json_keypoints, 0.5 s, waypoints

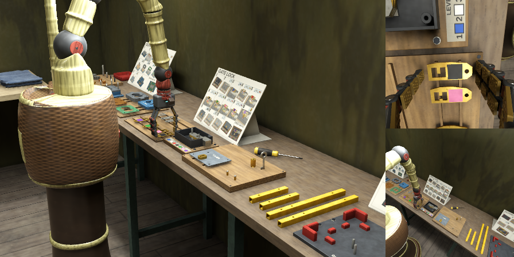R 434 157 27, 0 0 -100, -97 -25 0, 93. Base. Camera -19 -1983 801, 25 91 -33, 96 -27 -1
{"arm": {"points": [434.9, 157.4, 147.1, 489.4, 171.2, 26.9, 379.6, 142.7, 27.3]}, "base": [0.0, 0.0, 0.000]}

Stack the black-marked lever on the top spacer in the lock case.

{"arm": {"points": [433.6, 155.9, 141.6, 477.4, 167.9, 21.6, 389.9, 145.1, 21.5]}, "base": [0.1, -0.1, 0.000]}
